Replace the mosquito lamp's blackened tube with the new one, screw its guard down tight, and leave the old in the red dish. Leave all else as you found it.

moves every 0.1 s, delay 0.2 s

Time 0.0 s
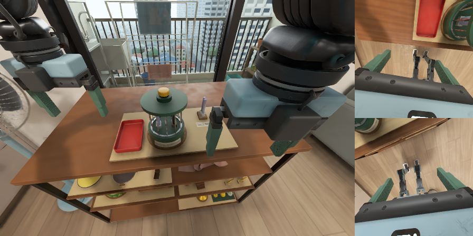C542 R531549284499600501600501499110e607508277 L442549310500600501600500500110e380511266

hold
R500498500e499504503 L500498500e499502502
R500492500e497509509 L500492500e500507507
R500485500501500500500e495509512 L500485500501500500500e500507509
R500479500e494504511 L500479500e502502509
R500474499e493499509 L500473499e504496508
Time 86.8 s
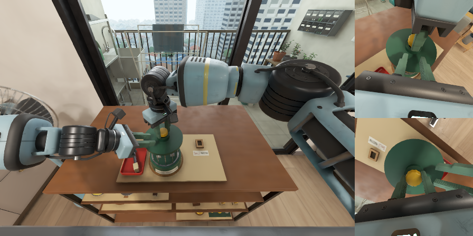C542 R487594334500600501415500447036e559531307 L478593325567557547558499418030e371539274

R500501500500558500500
R500501500500558500500
R500501500500558500500
R501501500500558499500
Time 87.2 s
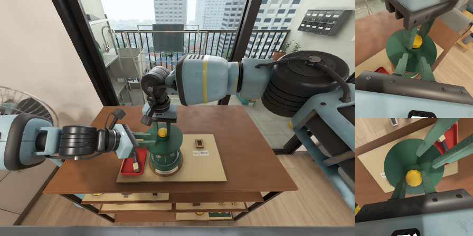C542 R487594334500600500405500531036e558527306 L478593326567557547558499418030e371539274

R501501500500558499500
R501501500500551499500
R501501500500529499500
hold
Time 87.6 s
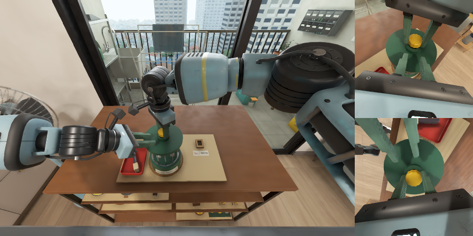C542 R487594334500600500461500592036e557524305 L478593325567557547558499418030e371539274

hold
R501501500500500499514
hold
hold
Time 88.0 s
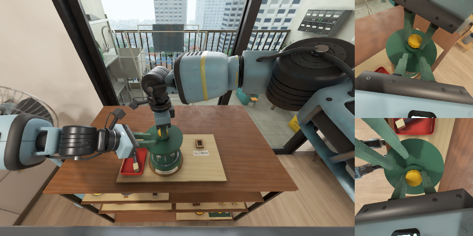C542 R487594334500600500477500597038e557523305 L478593325567557547558499418030e371539274

hold
R499499500500499500500
R499500500500482501500 L498504501
R500500500500459501500 L497509503501501501500
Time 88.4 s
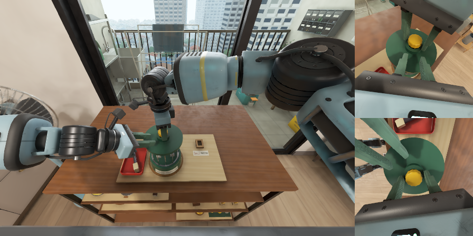C542 R487594334500600500477500597050e556523305 L478593325567557547558499418030e371539274

R500500500500446500500 L497510503
R500500500500442500500 L499508501
R500500500500442500500 L500506500
R500500500500442500500 L500505500
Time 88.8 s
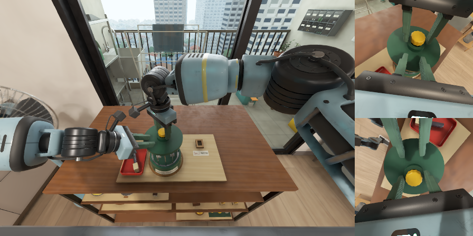C542 R487594334500600500418500558050e558527306 L477596326567557547557501418030e371541274

R500500501500442500500e501505501 L499507500
R500500501500442500500 L499510500
R500500501500442500500 L499512500
R500501501499442500500 L498514500
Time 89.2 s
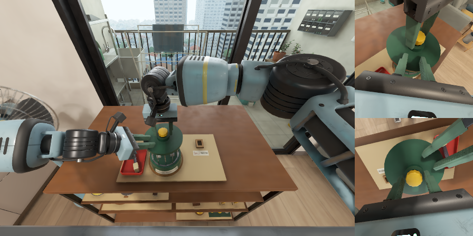C542 R487594335500600501403500474050e558530307 L477597327568556547556501417030e370543274

R500500501499442500500 L498515501
R499500501500442501500
R499500501500441501500
R500499502500442500500
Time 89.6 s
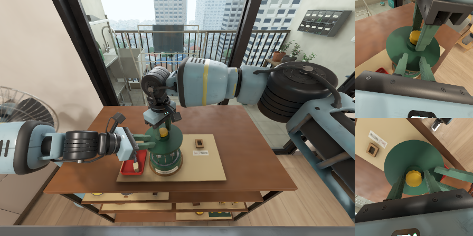C542 R487595334500600500458500409050e559534308 L477597327569554548556501417030e370544274

R500499502500442500500e500501500
R499499502500442500500
R499499502500442500500
R499500501500441500500
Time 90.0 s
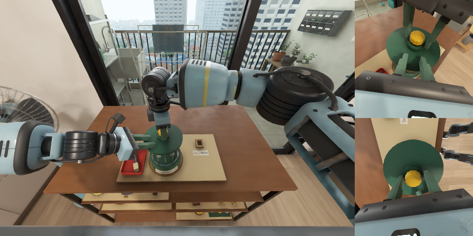C542 R488595335500600500531500405050e559535308 L477597327569554548556501417030e370544274

R500500501500442501500
R500500501500443501500
R500499502500442500500
R499499502500442500500
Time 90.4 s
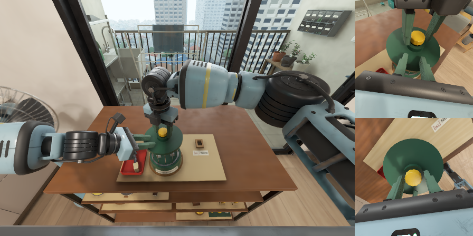C542 R487595334499600500597501474050e560538308 L477597327569554548556501417030e370544274

R499500501500442500500
R500500501500443500500
R500500502500460500500
R500500502500483500500
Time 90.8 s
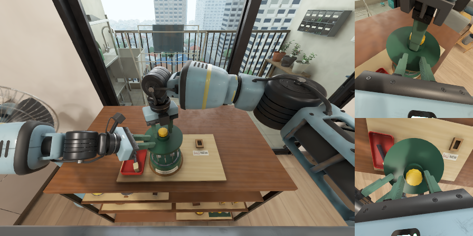C542 R487594334500600500582500557050e560540308 L477597327569554548556501417030e370544274

hold
hold
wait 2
R499501502
R499501503
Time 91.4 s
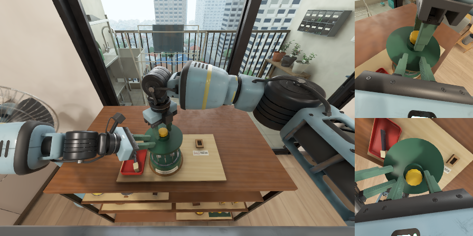C542 R487594335500600500573500569050e560540308 L477597327569554548556501417030e370544274

hold
hold
R499500501500500500460
R499500501500500500460
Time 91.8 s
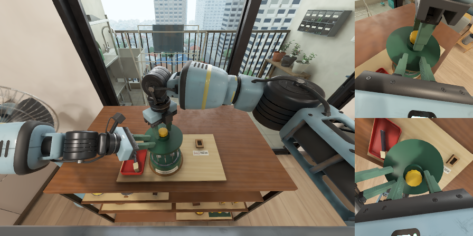C542 R487594335500600500573500569050e559540308 L477597327569554548556501417030e370544274

R500500502500500500460
hold
hold
R500500501500516500500e499495500
R500500501500537499500
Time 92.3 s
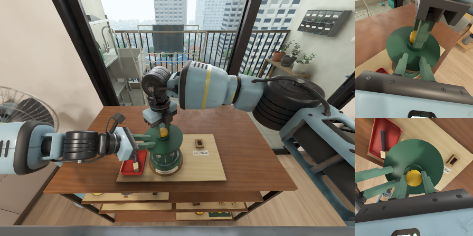C542 R487594335500600500573500569035e559540308 L477597327569554548556501417030e370544274

R500501501500549499500
R500501501500553500500
R500501501500554499500
R500501501499553499500
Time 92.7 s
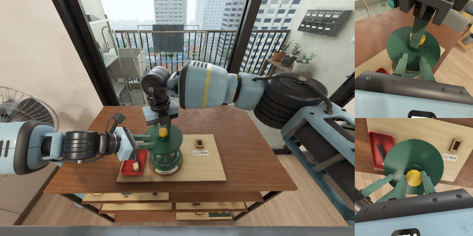C542 R487594335500600501598500520035e559538308 L477597327569554548556501417030e370544274

R500501501499553500500
R500501501500554499500
R499501501500553499500
R499501501499553499500e498493499
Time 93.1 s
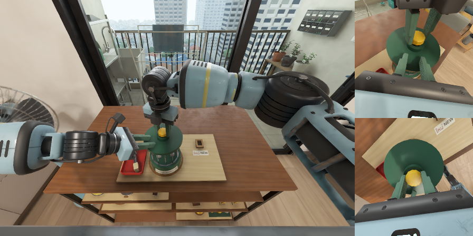C542 R487594335499600500582501443035e559537308 L477597327569554548556501417030e370544274

R499501501499553500500
R499501502499553500500
R499501502499553500500
R499501502499553500500
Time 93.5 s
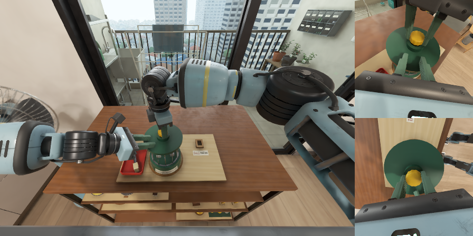C542 R487594335500600501517501401035e559535308 L477597327569554548556501417030e370544274

R499501502499553500500
R499501502499554500500
R500501502499553500500
R500501502499553500500
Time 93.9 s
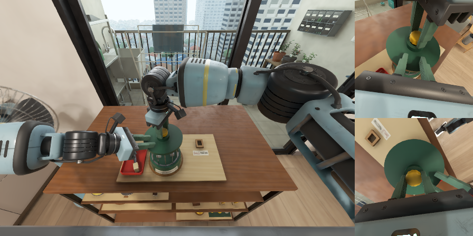C542 R487594335500600501442501419035e558533307 L477597327569554548556501417030e370544274

R500501502500554500500
R500501502500553500500e498491498
R500501502500548500500
R500501502500540500500
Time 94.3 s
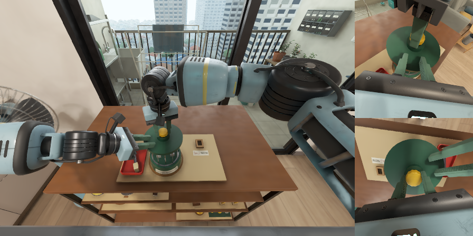C542 R487594335500600500403500475035e558531307 L477597327569554548556501417030e370544274

R500501502500534500500
R500501502500530500500
R500501502500527500500
R500501502500523500500
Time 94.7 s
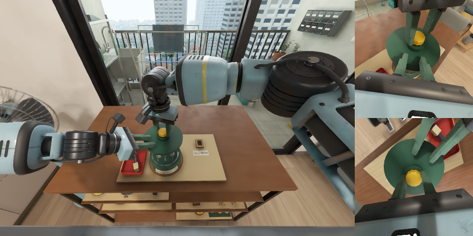C542 R487594335500600500409500542035e558528306 L477597327569554548556501417030e370544274

R500501502500516500500
hold
hold
R500501502500501500527 L499504500497499503532
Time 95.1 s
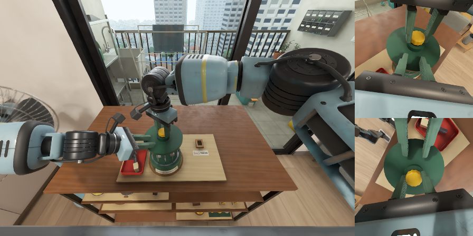C542 R487594335500600500424500565035e557527306 L477597327569554548556501417030e370544274

R500499502 L497494501
R500486501 L493485503498497503500
R501471500 L484481505498494504500
R504466499500499500500 L469485508496490505500
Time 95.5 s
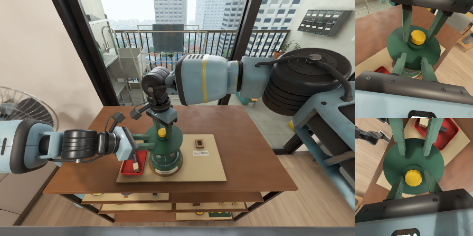C542 R487594334500600500424500565058e558527305 L476595326568556547557500418044e370542273

R508467498499496499500 L456489512494486506500e488481476
R517477498499490499500 L450491515493484507500e489485476
R526487497500486500500 L450491515493484507500
R533493497500483500500 L451491514492484506500e489503479
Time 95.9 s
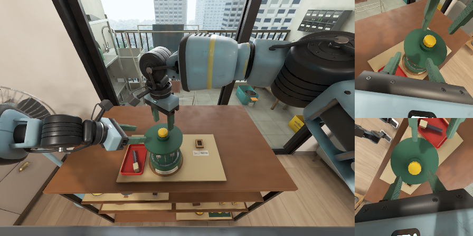C542 R490579334500600500421500562062e562519304 L461588331554565554571500429062e365532263

R535495497499482500500 L453491513493484505500e492504483
R535496496499481500500 L461494510494487504500
R535495496500481500500 L473496507495491503500
R535495496500481500500 L487499504
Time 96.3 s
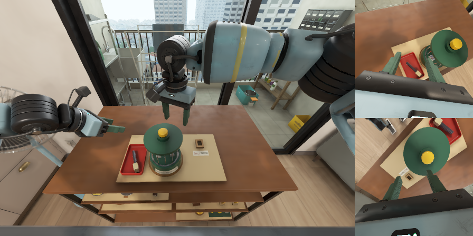C542 R504575333500600500408500540062e577518302 L440583337535574557585500448062e361533255

R535495497499482500500 L496500502
R533495496499482500500
R531495496499483500500
R525497497500486500500e522500491
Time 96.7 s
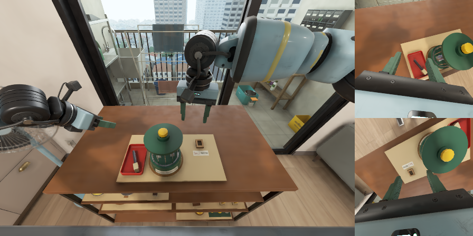C542 R519572331500600500401500512062e591519298 L435582338531576557588500452062e361533255

R518498498500490500500e515499493
R510499499
hold
hold
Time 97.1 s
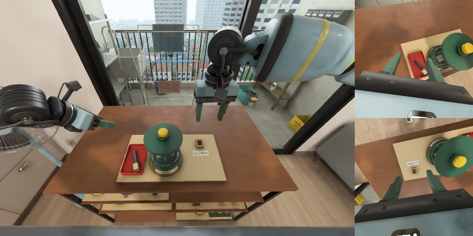C542 R529571329499600501400499493062e598519295 L435582338531576557588500452062e361533255

hold
hold
hold
R500501499 L500502500
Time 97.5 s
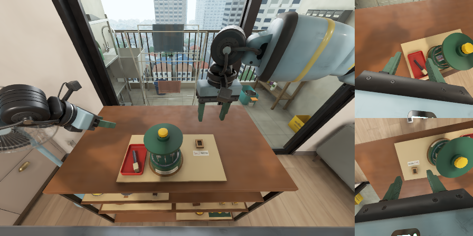C542 R530571329500600500400500494062e598519295 L435582338531576557588500452062e361533255

hold
hold
hold
hold
hold
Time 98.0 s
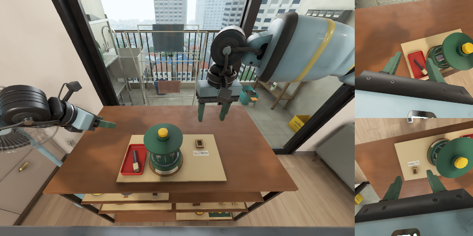C542 R530571329500600500400500494062e599519295 L435582338531576557588500452062e361533255

hold
hold
hold
hold
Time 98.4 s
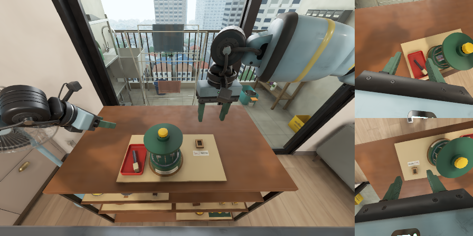C542 R530571329500600500400500494062e599519295 L435583338531576557588500452062e361533255

hold
hold
hold
hold
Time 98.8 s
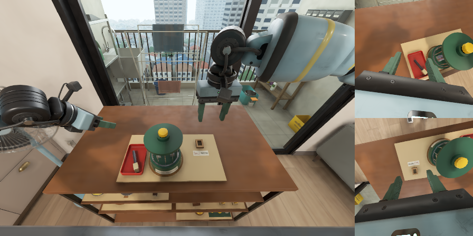C542 R530571329500600500400500494062e599519295 L435583338531576557588500452062e361533255

done
